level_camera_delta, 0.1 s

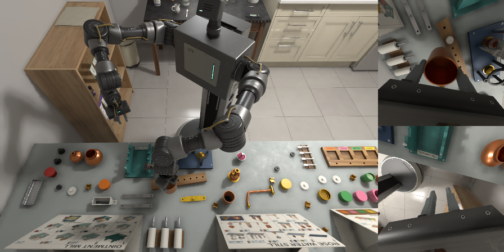R -348 888 610, 0 100 0, -88 0 -47, 25. L -85 915 282, 0 100 -1, 51 1 86, 71. Base. Camera 1090, 1 84 54, 100 -1 0

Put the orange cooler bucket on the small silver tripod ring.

R500500500 L505462541501499499490
